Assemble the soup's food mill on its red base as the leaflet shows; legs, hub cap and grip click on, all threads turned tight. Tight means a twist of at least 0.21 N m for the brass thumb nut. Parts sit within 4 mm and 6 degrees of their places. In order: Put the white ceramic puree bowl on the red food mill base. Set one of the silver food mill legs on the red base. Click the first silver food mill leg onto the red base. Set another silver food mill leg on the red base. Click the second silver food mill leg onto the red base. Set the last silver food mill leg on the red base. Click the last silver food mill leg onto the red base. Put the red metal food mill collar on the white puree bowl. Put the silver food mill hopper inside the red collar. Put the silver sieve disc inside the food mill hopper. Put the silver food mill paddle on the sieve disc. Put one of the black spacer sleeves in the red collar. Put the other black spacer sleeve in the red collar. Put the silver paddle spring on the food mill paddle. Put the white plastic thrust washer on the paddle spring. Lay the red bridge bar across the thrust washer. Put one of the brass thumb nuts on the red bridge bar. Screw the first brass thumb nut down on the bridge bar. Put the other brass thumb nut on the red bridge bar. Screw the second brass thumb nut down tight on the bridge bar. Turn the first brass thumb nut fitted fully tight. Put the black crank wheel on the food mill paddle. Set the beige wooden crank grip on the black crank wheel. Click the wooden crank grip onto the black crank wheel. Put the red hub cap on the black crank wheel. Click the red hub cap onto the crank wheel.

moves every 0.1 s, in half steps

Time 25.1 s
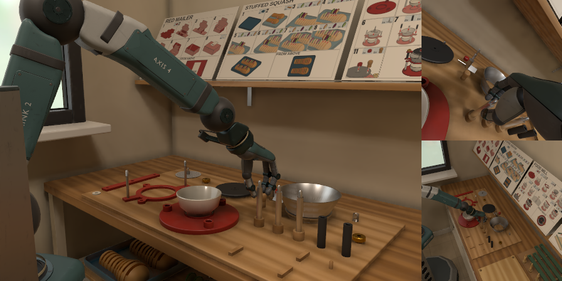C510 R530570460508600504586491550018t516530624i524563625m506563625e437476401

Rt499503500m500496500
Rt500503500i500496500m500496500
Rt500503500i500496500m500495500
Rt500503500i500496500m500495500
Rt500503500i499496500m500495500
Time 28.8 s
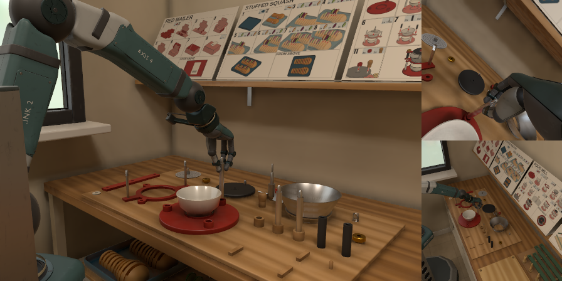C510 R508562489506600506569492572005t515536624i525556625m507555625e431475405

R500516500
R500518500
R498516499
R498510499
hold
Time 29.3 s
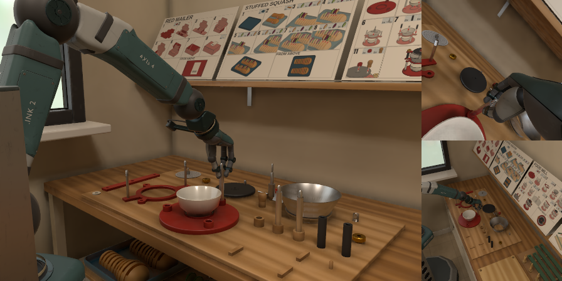C510 R507566488506600506569492572005t515536624i525556625m507555625e433476406

hold
hold
Rt501507498i499497499m499496498
Rt500501500i500499500m500499500
Rt500498500i500502500m500502500
Rt500496500i500504500m500505500
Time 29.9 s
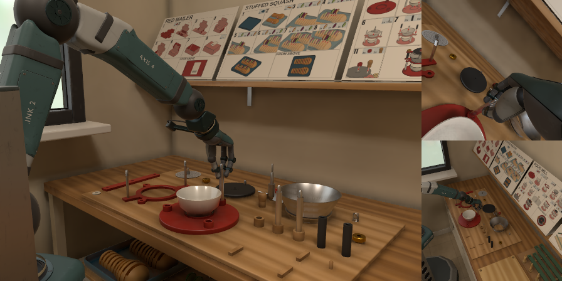C510 R507566488506600506569492572007t515534624i525557625m507556626e433476406

Rt500495500i500507500m500508500
Rt500495500i499507500m500508500
Rt500499500i499504500m500504500
hold
R500492500
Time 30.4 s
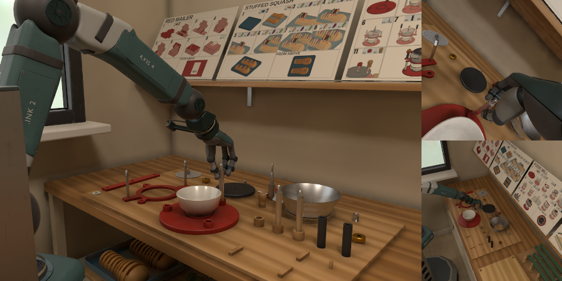C510 R507566488506600506569492572019t515530624i524564625m507564625e433476406

R498480499
R498474499
R498476499
R498484499
R500492500
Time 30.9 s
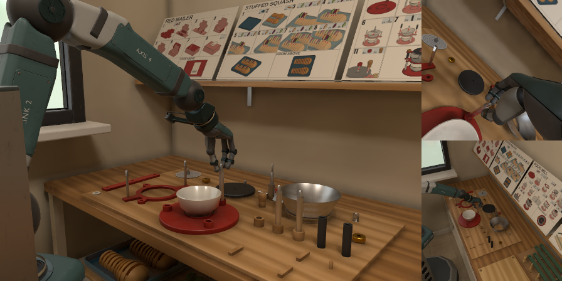C510 R507561488506600506569492572019t515530624i524564625m507564625e431475404

hold
hold
Rt500505500i500495500m500495500
hold
Rt500505500i500495500m500495500
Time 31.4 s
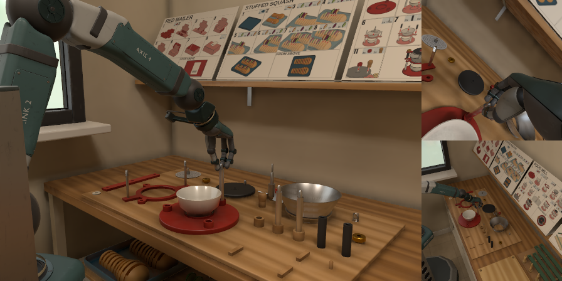C510 R507561488506600506569492572011t515534624i524560625m507560625e431475404

Rt500504500i500495500m500495500
Rt500504500i500495500m500495500
Rt500504500i500495500m500495500
Rt500504500i500495500m500495500
Rt500501500m500497500
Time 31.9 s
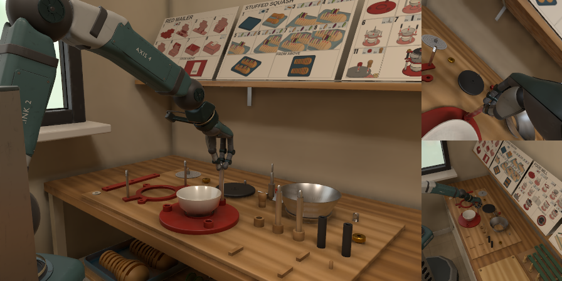C510 R507561488506600506569492572000t515538625i524553626m507554626e431475404

Rt500504499i499498499m500499499
Rt501507497m499498498
R500504500
R498508499t501507498i499496499m500496499
R498512499m500496499
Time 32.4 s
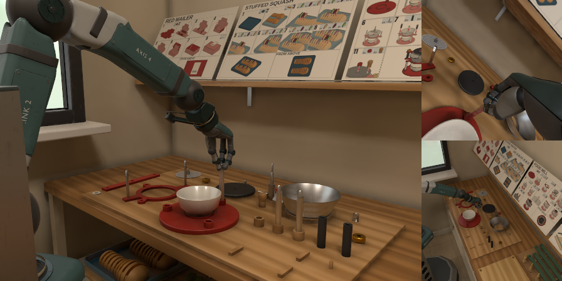C510 R507561488506600506569491572000t516540624i524553626m506552625e431475404

R498518499
R498524499
R498528499
R498530499
hold
hold
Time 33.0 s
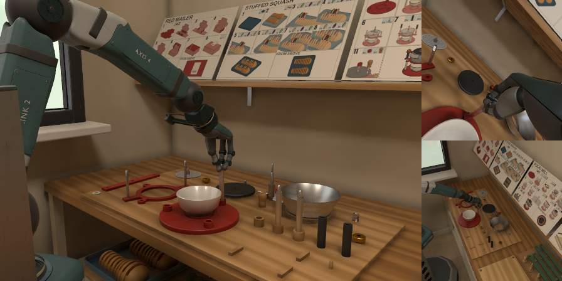C510 R507562488507599507569490572000t516539624i523552625m506551623e431475404

R497514501
R499502502t500507498
R499500502t500503499i500501500m500502501
Rt500495500i501508501m500508501
Rt499490500i500513501m500512501
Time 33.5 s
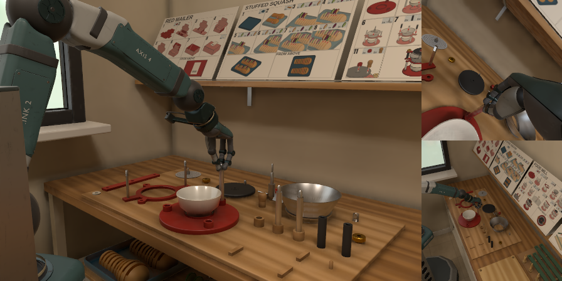C510 R507561488506600506569492572000t516539624i524553626m506552624e431475404

Rt499489500i500513500m500512501
Rt500493500i500506499m500509501
Rm500503500
hold
R502498501t500497500i500502500m500502500
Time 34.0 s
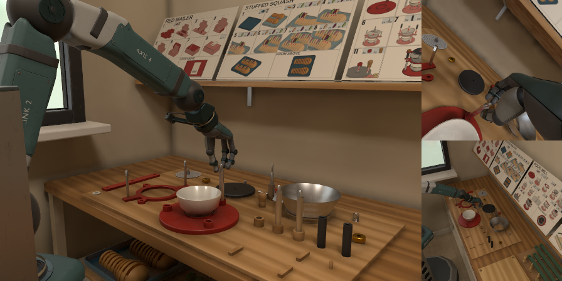C510 R507561488506600506569492572021t515529624i524565625m506566625e431475404

R502484501
R504470495500502500500t500498500
R519472475500506500500
R538484455500512500500
R560494434500520500500
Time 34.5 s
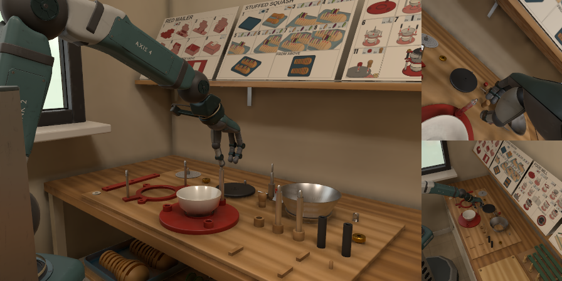C510 R513556482506600506574492567026t515526624i524567625m506568625e430474401

R574500416500524500500
R581504406501526498500
R581504404501526498500
R577504409500524500500
R572504417498522499500
